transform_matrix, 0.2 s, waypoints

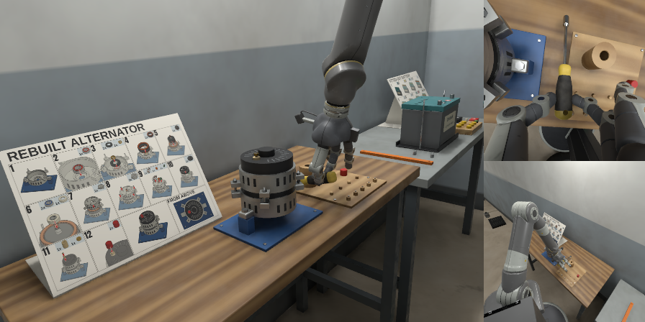R 366 -348 77, 2 -25 -97, -86 -49 11, 25, tips 0 -26 175, 30 102 174, 0 23 176, -30 98 175. Base. Camera 900 428 433, -34 -88 -31, -92 38 -7
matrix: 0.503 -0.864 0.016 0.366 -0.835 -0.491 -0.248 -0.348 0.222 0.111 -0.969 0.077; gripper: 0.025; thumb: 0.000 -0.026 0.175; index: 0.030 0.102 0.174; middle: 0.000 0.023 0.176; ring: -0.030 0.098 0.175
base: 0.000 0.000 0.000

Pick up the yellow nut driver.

matrix: 0.511 -0.859 -0.026 0.362 -0.850 -0.500 -0.166 -0.351 0.129 0.107 -0.986 0.096; gripper: 0.011; thumb: 0.000 0.004 0.161; index: 0.030 0.108 0.169; middle: 0.000 -0.021 0.152
